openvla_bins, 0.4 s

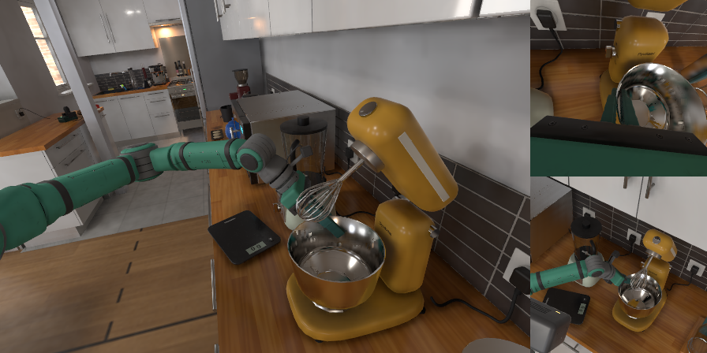R 178 131 658, 72 68 12, -18 36 -91, 8. Camera 581, -10 -88 -47

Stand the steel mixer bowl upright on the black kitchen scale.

126 116 122 128 128 128 0
